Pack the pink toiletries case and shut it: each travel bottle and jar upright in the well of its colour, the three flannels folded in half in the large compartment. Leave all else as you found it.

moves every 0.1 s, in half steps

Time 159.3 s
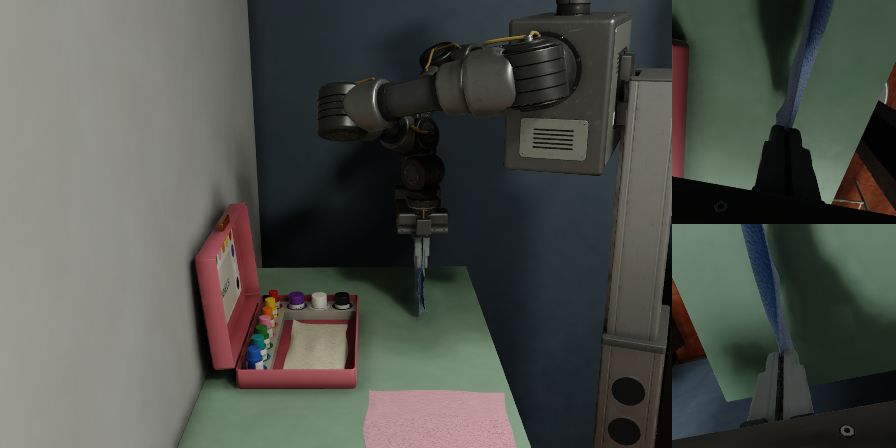C517 R551648697500600500400500504002e572548745 L548648644500600500600500496002e505555610

L500492500
hold
hold
hold
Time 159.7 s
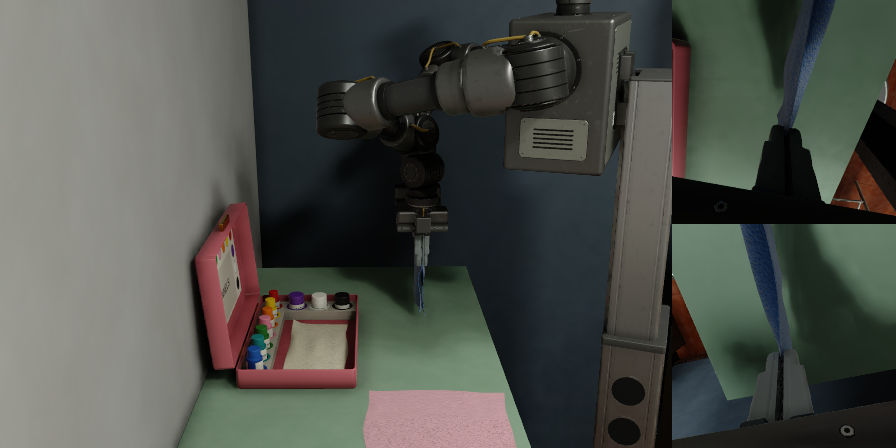C517 R551648697500600500400500504002e572547745 L548648644500600500600500496002e504554610

hold
hold
hold
B500500505
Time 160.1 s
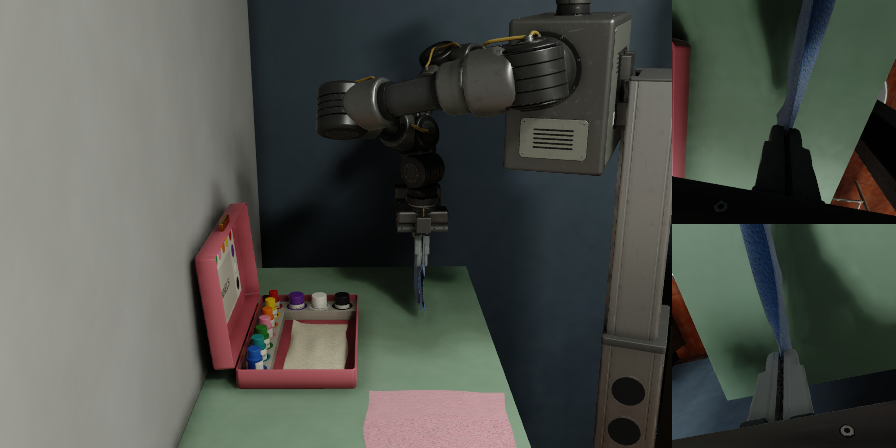C517 R551648697500600500400500504002e572547745 L548648644500600500600500496002e504555610

B500500517
B500500534
R498498497 L498500497500498500500 B500500548
R497498495 B500500559
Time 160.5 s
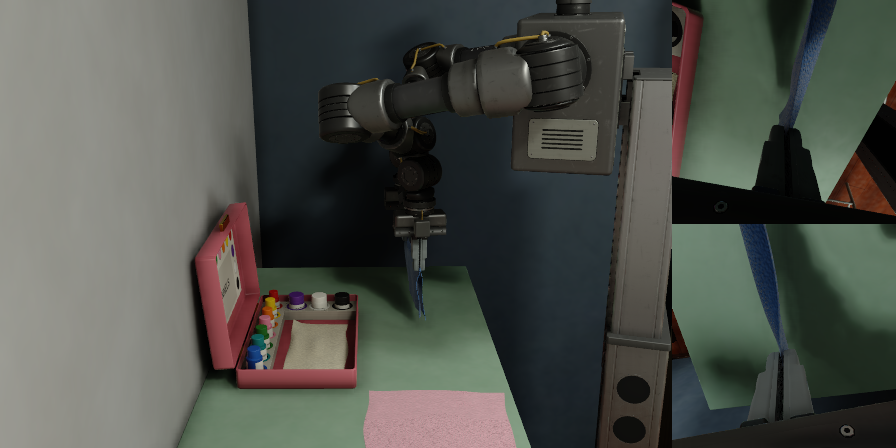C517 R542648689500600499400500493002e561547740 L545648636500600500600500508002e505555599

L498500494 B500500567
R499500498 B500500572
R499500498500498500500 B500500571
R502500499 B500500567
